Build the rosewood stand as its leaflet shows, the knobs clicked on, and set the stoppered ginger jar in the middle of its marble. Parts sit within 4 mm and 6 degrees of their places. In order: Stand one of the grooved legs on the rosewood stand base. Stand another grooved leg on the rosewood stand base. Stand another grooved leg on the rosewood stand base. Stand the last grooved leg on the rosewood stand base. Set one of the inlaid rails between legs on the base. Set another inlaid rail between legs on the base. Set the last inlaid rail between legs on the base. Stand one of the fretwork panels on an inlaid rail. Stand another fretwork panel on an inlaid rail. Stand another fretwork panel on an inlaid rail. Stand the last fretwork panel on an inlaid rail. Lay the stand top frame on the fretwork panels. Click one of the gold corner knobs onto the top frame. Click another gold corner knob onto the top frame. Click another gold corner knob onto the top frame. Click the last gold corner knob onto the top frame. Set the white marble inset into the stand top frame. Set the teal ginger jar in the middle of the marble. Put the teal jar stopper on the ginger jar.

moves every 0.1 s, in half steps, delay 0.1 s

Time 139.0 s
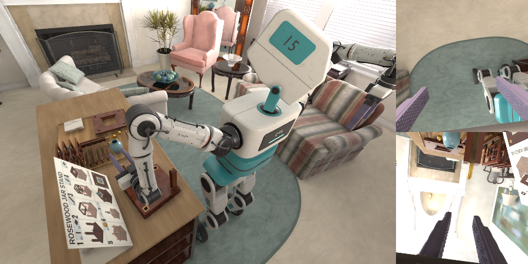C542 R419658385431501572428500431040e466583351 L678615403500600500417500444128e666567475

B493500500
B485500500
B477500500
B469500499
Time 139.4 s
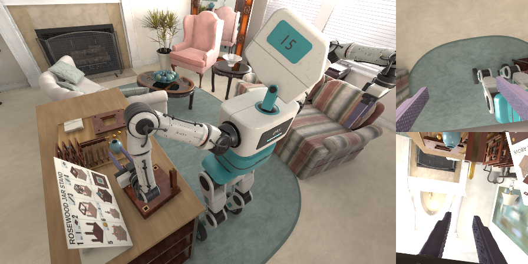C542 R417658389431500572428500431040e464583353 L676615407500600500417500444128e665567477

B462500499
B456500499
R499500503 B450500500
B445500500
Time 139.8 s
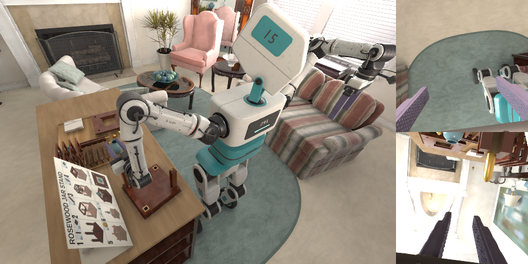C542 R407658404431501573427500431040e455583367 L666615421500600500417500444128e656567491

B441500499
B437500499
B434500499
B432500499
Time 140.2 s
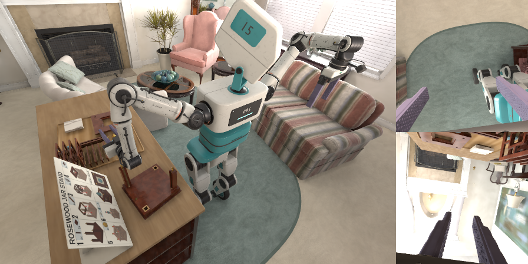C542 R393658424431501573427500431040e440583389 L652615440500600500417500444128e641567512

B431500499
B431500499
B431500499
B433500499
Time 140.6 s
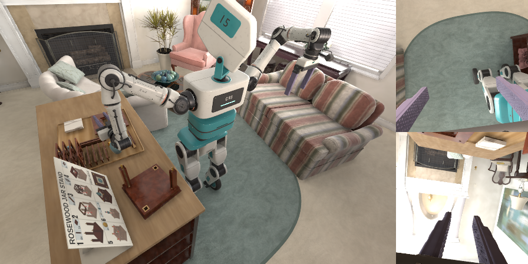C542 R374658453432501573427500432040e422583415 L633615469500600500417500444128e624567537

B435500499
B439500499
B443500500
B447500500
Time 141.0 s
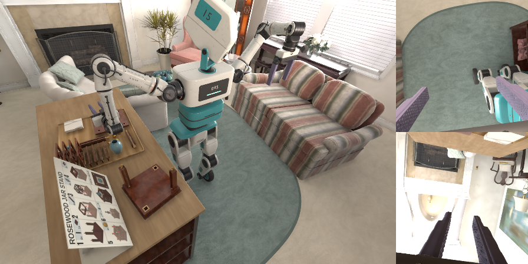C542 R358658477432501573427500432040e406583439 L617615492500600500417500444128e608567561

B452500499
B459500499
B466500500
B473500500
